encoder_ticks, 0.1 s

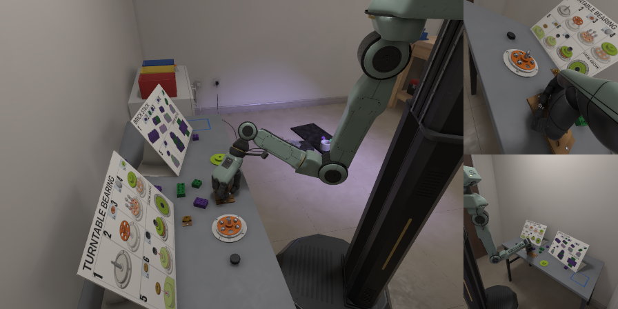R joints -1 1 113 32 -94 -53, 493 124 9, 0 0 -100, 46 89 0, 5, tips 23 36 129, 25 69 131, 8 52 89, -13 48 80. Torso joints 582. Base. Camera 268 847 716, 23 -79 -56, -96 -28 0
2040,2063,3336,2417,976,1440,5,23,36,129,25,69,131,8,52,89,-13,48,80,582,0,0,2048

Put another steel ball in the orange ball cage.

2040,2063,3336,2416,977,1439,1,23,40,127,25,67,129,8,52,85,-13,48,76,582,0,0,2048
